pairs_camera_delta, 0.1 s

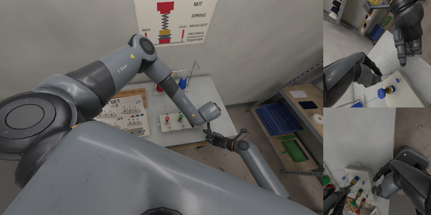R 271 152 679, -83 -45 33, 10 46 88, 5, tips 17 31 123, 25 61 125, 6 44 75, -13 40 67. L 258 57 674, -25 20 95, -95 13 -28, 0, tips 16 -42 123, 24 -51 124, 6 -44 69, -13 -41 62. Base. Head 22 62. Camera 742, 0 -47 -88

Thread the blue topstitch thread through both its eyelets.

R: position x=-3 y=+1 z=+3 rotation rx=-8.5 ry=+1.0 rz=+4.0 grip=+1 thumb thumb_x=+0 thumb_y=+1 thumb_z=+0 index index_x=+0 index_y=+0 index_z=+0 middle middle_x=+0 middle_y=+0 middle_z=+0 ring ring_x=+0 ring_y=+0 ring_z=+0 | L: position x=-4 y=+1 z=+12 rotation rx=+1.5 ry=-0.4 rz=+5.0 grip=+1 thumb thumb_x=+1 thumb_y=-2 thumb_z=-1 index index_x=+0 index_y=+3 index_z=-1 middle middle_x=+0 middle_y=+0 middle_z=+0 ring ring_x=+0 ring_y=+0 ring_z=+0 | base forward=+0 left=+0 turn_left=+0.0
